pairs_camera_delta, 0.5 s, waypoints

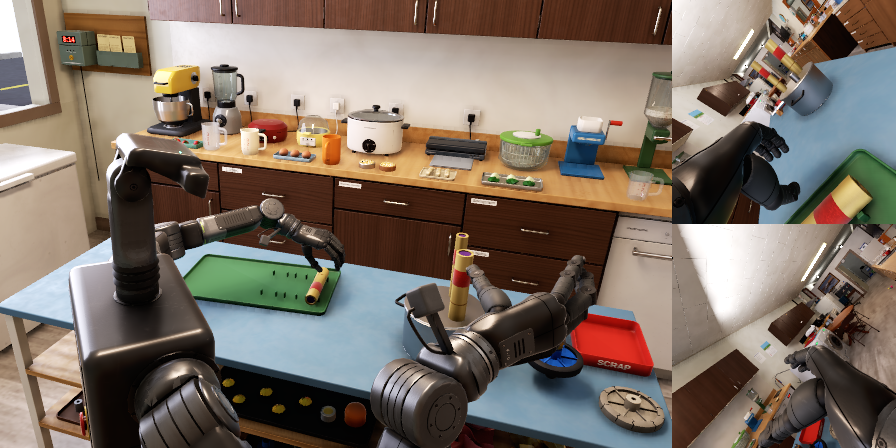R 223 55 636, 25 -48 84, 94 -8 -33, 96, tips 15 -12 123, 21 106 124, 4 106 125, -13 107 122, -28 104 102. L -22 121 1525, 40 82 41, -86 18 48, 45, tips 15 -17 124, 21 -77 125, 4 -77 125, -12 -78 122, -28 -79 110. Base. Camera 821, 3 -92 -40

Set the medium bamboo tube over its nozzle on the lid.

R: position x=+0 y=+0 z=+0 | L: position x=-53 y=+11 z=+41 rotation rx=-12.7 ry=-9.9 rz=+5.1 grip=+1 thumb thumb_x=+0 thumb_y=+1 thumb_z=+1 index index_x=+0 index_y=+0 index_z=+0 middle middle_x=+0 middle_y=+0 middle_z=+0 ring ring_x=+0 ring_y=+0 ring_z=+0 little little_x=+0 little_y=+0 little_z=+0 | base forward=+0 left=+0 turn_left=+0.0
